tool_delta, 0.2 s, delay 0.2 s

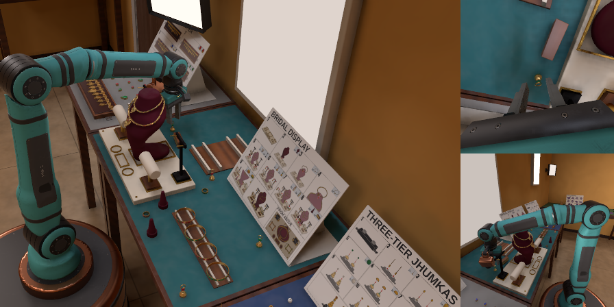R -153 1063 1611, 0 100 0, -60 0 -80, 36. Camera 1125, 4 60 80, 100 -6 0

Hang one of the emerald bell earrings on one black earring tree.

R500500547500500502500
